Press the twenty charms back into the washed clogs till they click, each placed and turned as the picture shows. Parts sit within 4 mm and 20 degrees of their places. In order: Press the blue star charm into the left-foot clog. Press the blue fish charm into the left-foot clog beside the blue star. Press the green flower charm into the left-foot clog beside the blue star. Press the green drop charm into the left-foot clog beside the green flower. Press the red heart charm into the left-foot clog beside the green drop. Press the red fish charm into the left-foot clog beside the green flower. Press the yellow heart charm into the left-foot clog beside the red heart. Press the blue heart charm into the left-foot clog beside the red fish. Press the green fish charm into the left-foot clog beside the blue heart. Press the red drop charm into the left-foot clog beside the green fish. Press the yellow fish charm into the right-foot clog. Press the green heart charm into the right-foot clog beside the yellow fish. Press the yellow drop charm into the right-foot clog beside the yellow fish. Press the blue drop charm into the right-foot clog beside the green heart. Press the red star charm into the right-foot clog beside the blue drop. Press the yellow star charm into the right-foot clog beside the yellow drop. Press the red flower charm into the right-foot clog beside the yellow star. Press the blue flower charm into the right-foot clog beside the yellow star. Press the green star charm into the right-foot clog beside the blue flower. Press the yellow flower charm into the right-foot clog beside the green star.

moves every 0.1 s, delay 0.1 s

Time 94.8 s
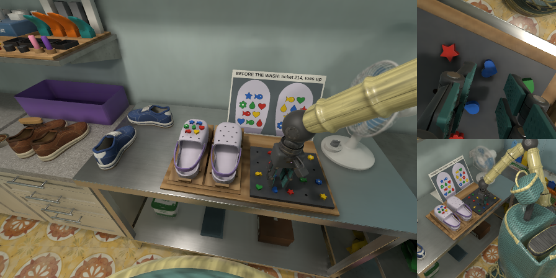C543 R560634346499600500400499507035e613487284

R499499500
hold
hold
hold
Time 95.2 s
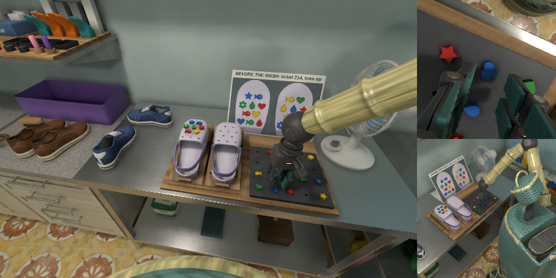C543 R560634346500600500400500507035e612487285

R499500500
hold
R499500501
hold
hold
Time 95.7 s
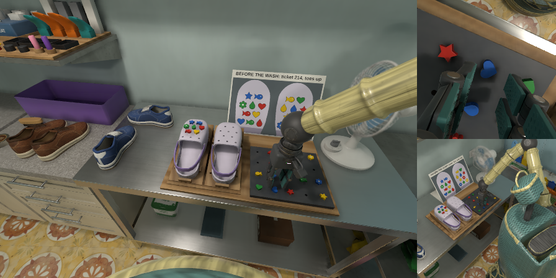C543 R559634346500600500400500507035e611487285

hold
R500509500500501500500
R500518500500502500500e496507512
R500517500e496508512
R501511500e497505508
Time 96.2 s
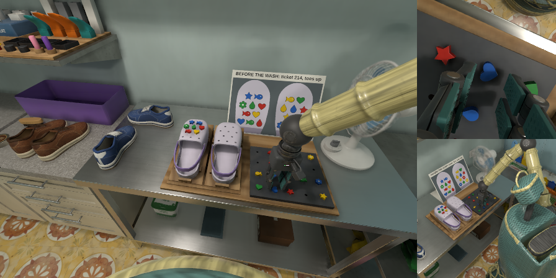C543 R560639346499600500400499508035e610490289

R500505500e498502504
Re499501501
hold
R500499500
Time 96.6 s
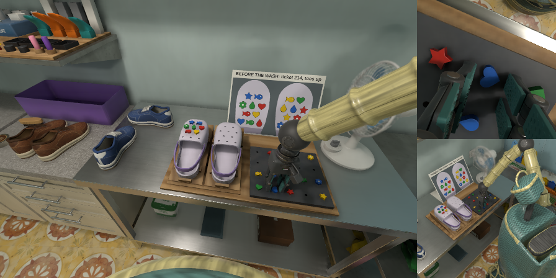C543 R560641346500600500400500508035e610490290

hold
hold
R499500500500500500480
hold
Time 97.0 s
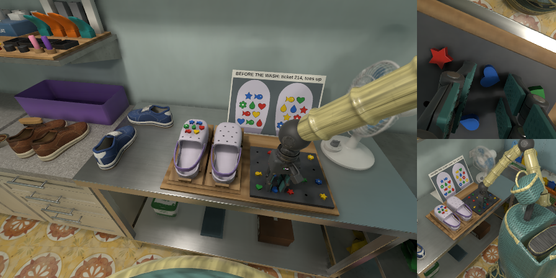C543 R560641346500600500400500508035e610490289

hold
hold
R500500500500500500494
hold
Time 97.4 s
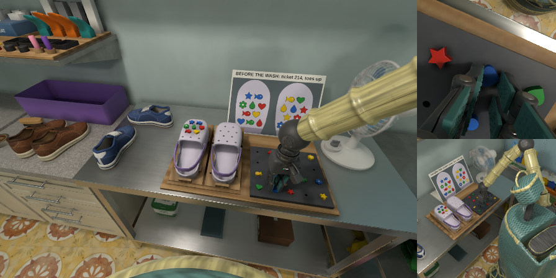C543 R560641346500600500400500508019e610490289

R500493500
R500481500
R498469500500497499500e509490481
R495460501500490499500
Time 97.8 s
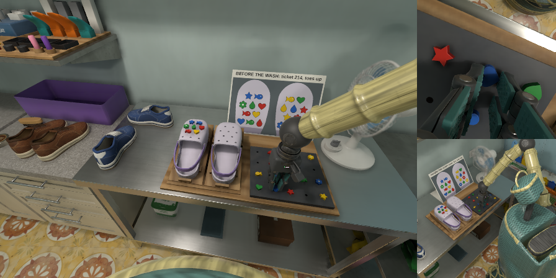C543 R560635346500600500400500508019e612487284

R487456506499483500500
R476456511499480500500
R466460515500479500500e499500501
R458467519500478500500
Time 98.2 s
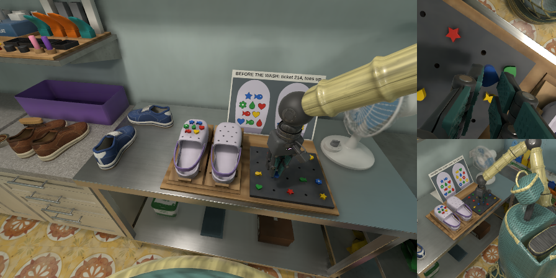C543 R552616349500600500402500483019e614485279

R453476521499478500500
R449482522499478501500e479509527
R447487523500478501500e478512530
R447491523501478501500e474513531
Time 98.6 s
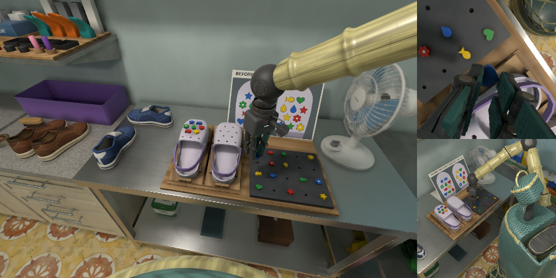C543 R535607357501600499411500455019e608487287

R447494523501479501500e471515532
R445497523500479500500e469517533
R446499523500478500500e467518533
R447500523501478501500e467519531
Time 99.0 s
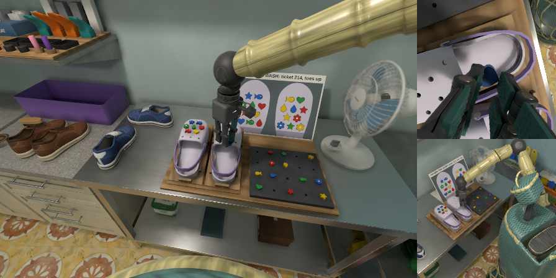C543 R508603369501600499433500426019e591495305

R447501522501479501500e465521529
R447502522501479501500e463523528
R449503522500479500500e463523526
R453504521500481500500e465522523
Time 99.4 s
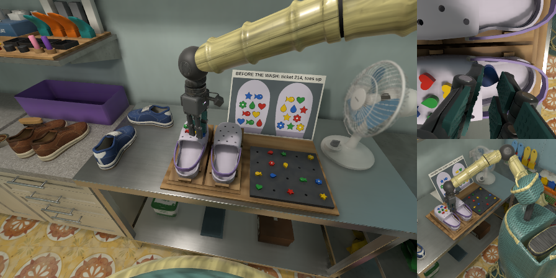C543 R488603378500600499457500410019e579502314

R462504516501485501500e471519517
R472503512501489501500e479514511
R483501507501493501500e487509507
R493500503501497500500
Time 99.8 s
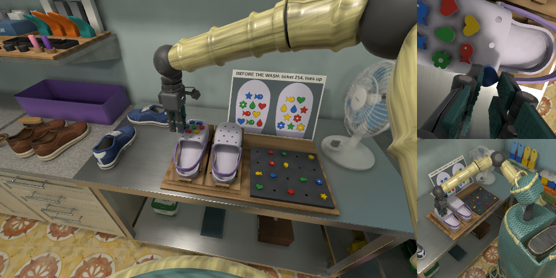C543 R471605385500600499479499402019e566510322

hold
hold
hold
hold
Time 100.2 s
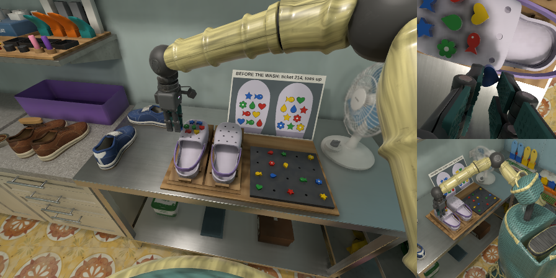C543 R469605386500600500482500402019e564511323

hold
R501500500
hold
R501500500
hold
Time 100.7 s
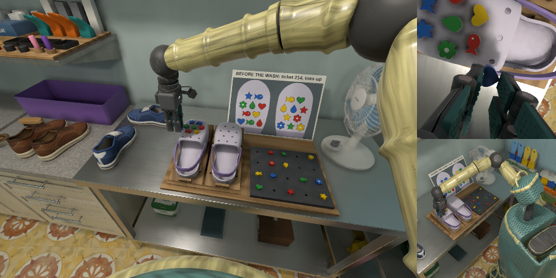C543 R470605386500600500482500402019e565511323

hold
R503505499
R506510497500499500500
R505511498
R502510499
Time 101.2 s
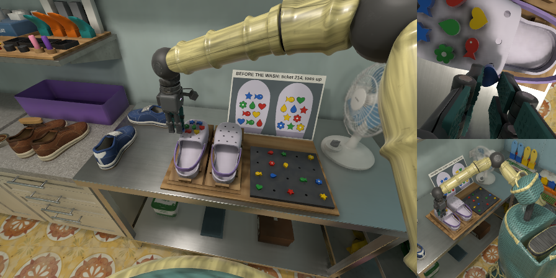C543 R471607385500600500483500402019e566512323

R500509500
R499508500
R500504500
hold
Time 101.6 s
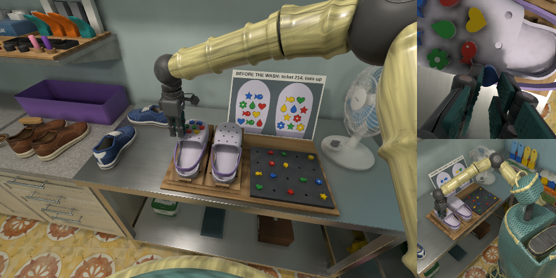C543 R472612385500600500483500401019e566513324

hold
hold
hold
R500500500500500500516
hold
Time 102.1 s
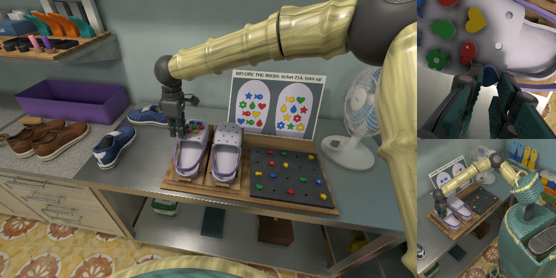C543 R472612385500600500483500401020e566513324

hold
hold
R499500500500500501500
R497497501501500506500
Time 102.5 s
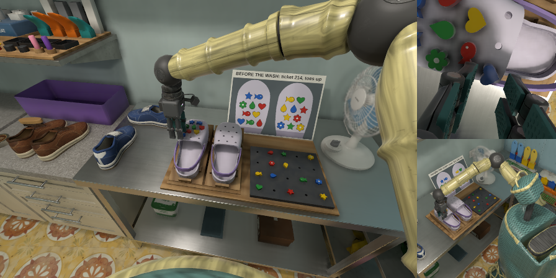C543 R472612385500600500483500402035e566513324

R495494501502500511500e525508501
R498495501501500509500e521507501
Re508503500
hold
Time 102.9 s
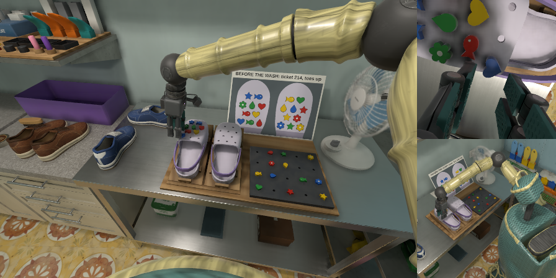C543 R470610386489599502483500402035e572515324

hold
hold
R502500500
hold
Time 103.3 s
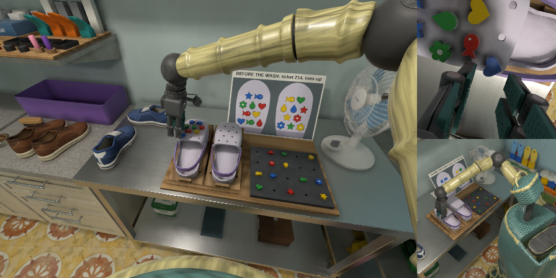C543 R470610386489599502483500402035e572515324

hold
R500500499
hold
hold
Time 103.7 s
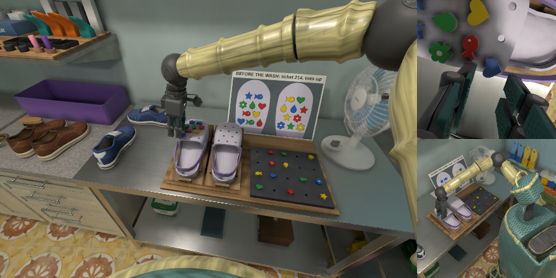C543 R471610386489599501483500402035e573515324

hold
R499500500500500500465
hold
hold
hold
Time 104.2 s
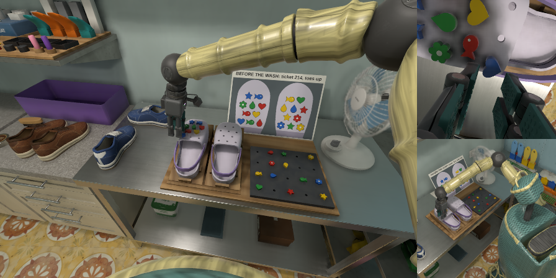C543 R470610386489599501483500402019e573515324

hold
hold
R500503500
R501509500
R501513500
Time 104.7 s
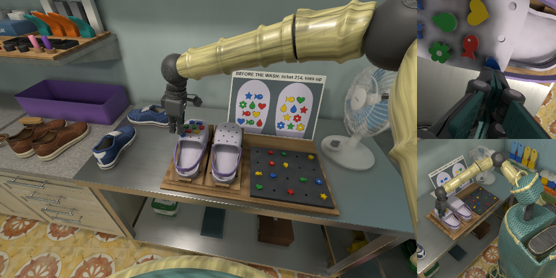C543 R471611386489599502483500402000e573515324

R500516500
R500511500
R500496500e504500499
R500489500e506499498
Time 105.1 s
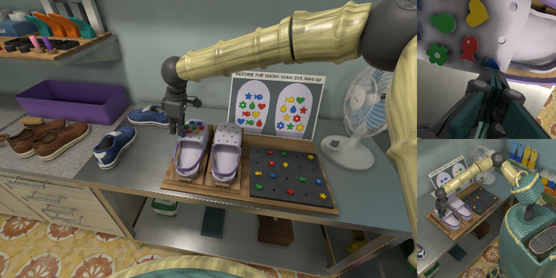C543 R471612386490599502483500402000e572515324

R501490499
hold
hold
hold
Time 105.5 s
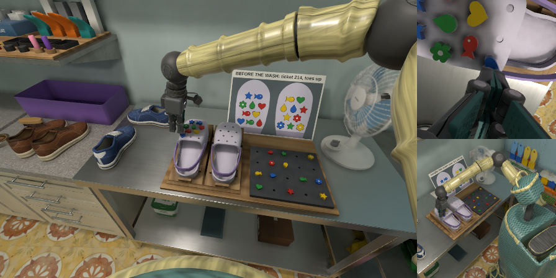C543 R471608386489599502483500402000e573514324

hold
R500499500
R499499500
hold
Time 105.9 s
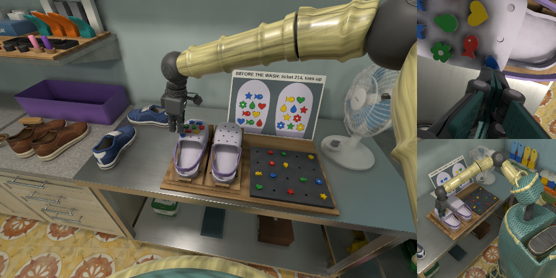C543 R471608386489599502483500402000e573514324

R499500500
hold
hold
R520498495499507494535
R541496490498514489500e506476485
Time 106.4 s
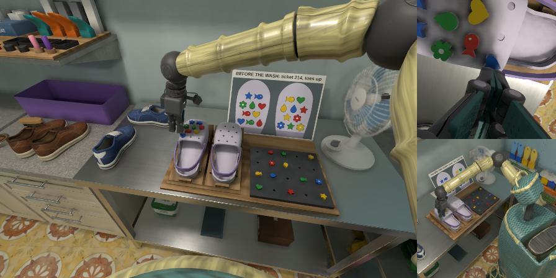C543 R471609385490599501481499402000e573512322

R553493486498517492500e522476481
R558495486499519497500e535479478
R561497487499520499500e540481475
R560498486499520500500e540483474
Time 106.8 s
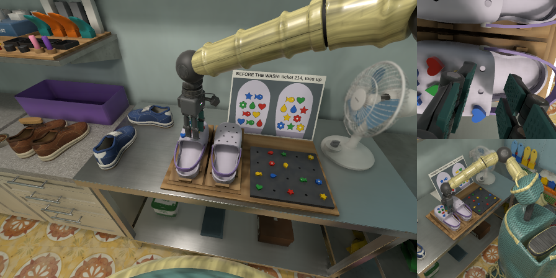C543 R494607380500600501456500410035e586503313

R559499485499520499500e539485473
R558501485500520499500e537486472
R559503486500520500500e536488471
R560504486499520500500e535490471
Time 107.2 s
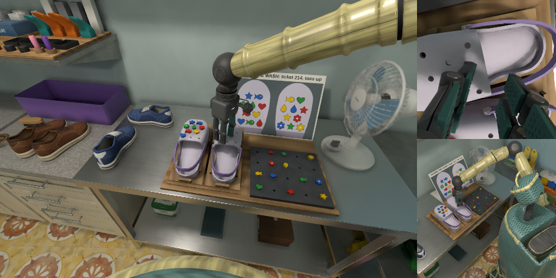C543 R520607373500600501431500428035e603496300

R559505486499520499500e532492472
R558507486500519499500e530493472
R557509486500519499500e529495472
R556511487499520500500e527497473
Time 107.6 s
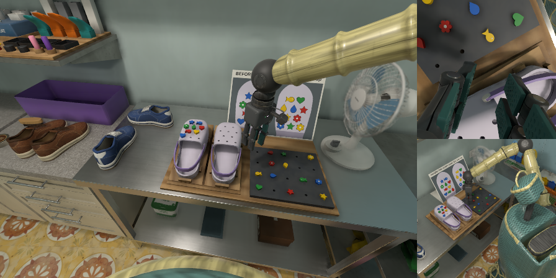C543 R546610367500600500413500451035e617494287

R556514487499520500500e525499475
R555516487500519499500e523500477
R554520487500519499500e522502480
R551525487500519499500e519504484
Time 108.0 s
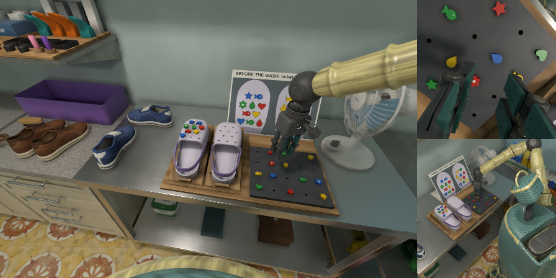C543 R571617361499600500402499479035e628494277

R544529489500518499500e514506491
R535531492499516499500e509508498
R521528495500513499500
R510523497500509499500
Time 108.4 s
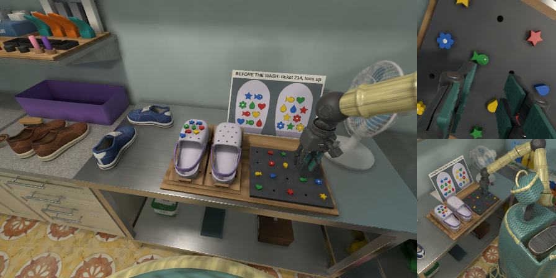C543 R587628357499600500400499503035e633497274

R503512499
R500504500500501500500
hold
R499499500
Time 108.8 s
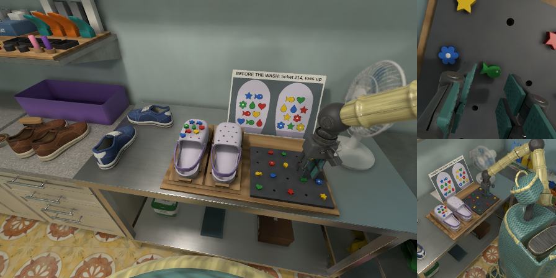C543 R590634356500600500401500511035e633498276

hold
hold
R499499500
R498499500
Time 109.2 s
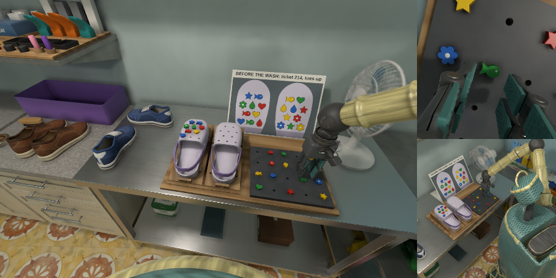C543 R590634356500600500401500511035e632498276

hold
hold
R500500500
hold
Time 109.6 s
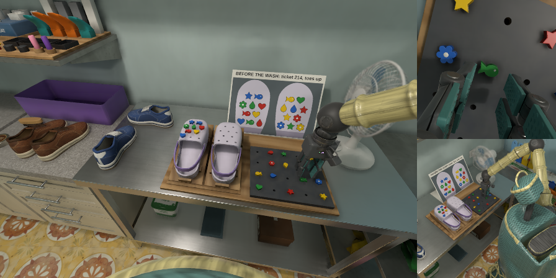C543 R589634356500600500401500511035e632498277

R500505500
R500514500500499500500
R500518501
R500515501500499500500e501508508
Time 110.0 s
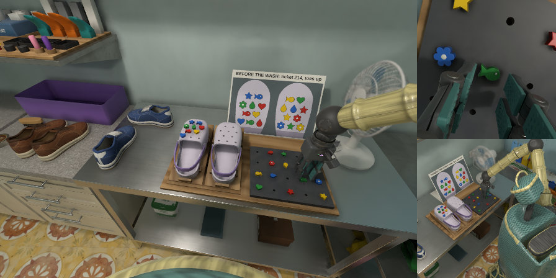C543 R590638356500600500401500510035e632499278

R500508500e502505504
Re501502501
hold
hold
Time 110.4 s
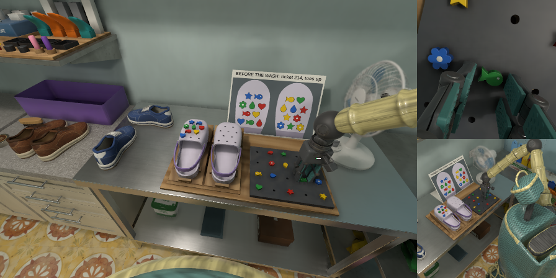C543 R590641357500600500400500510035e632501281

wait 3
R500500499
hold
hold
R500500500
hold
R500500500500500500485
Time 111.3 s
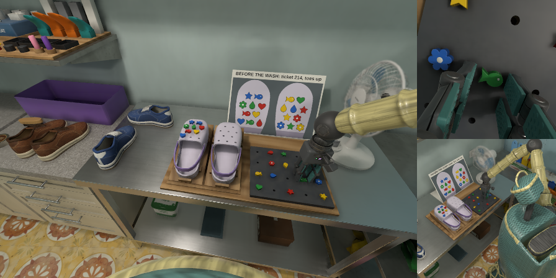C543 R590641356500600500400500510035e632501280

hold
hold
hold
R499498500
R499487500500500500493
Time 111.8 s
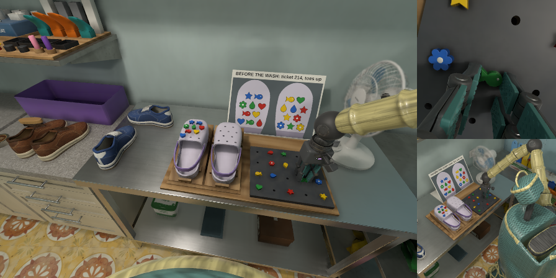C543 R590641356500600500400500510024e632501280

R499475500500498500504
R494465501500486500500e506492483
R486461503500473500500e509496484
R474462506500466500500e505499492
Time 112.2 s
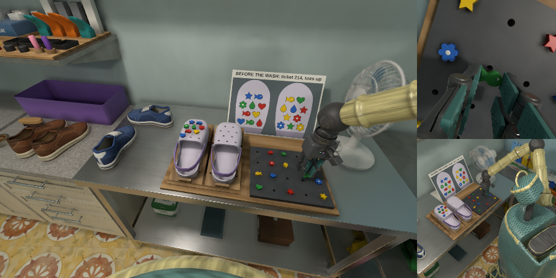C543 R589632357500600500400500501024e634498275

R463466507500462500500e499501503
R454472509500460500500e494502511
R451476510500460500500e490505518
R450481510500460500500e488507522
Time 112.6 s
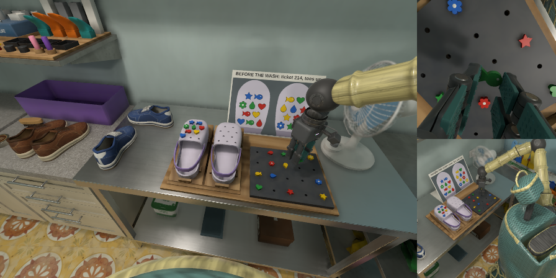C543 R574616359500600500415500447024e633498275

R448485510500460500500e486508525
R446488510500460501500e483510528
R445490511500460501500e481511530
R446491511500460500500e478512531
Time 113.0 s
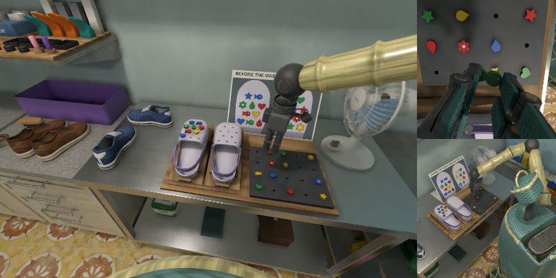C543 R552609364501600500461500408024e627501286

R446493510500459500500e476514532
R446495510500460501500e475515531
R446496510500460501500e473516531
R446497510500460501500e471518532
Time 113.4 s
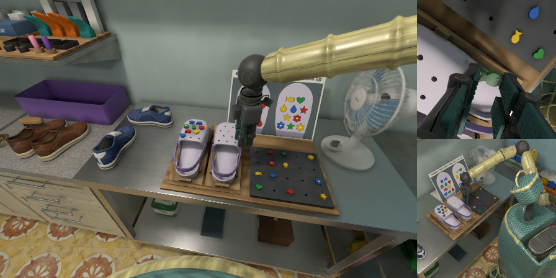C543 R528606369501600500521500402024e616506300

R445498511500460501500e469518531
R446499511501460500500e467519530
R447500510501461500500e466520528
R451501509500464501500e467519525
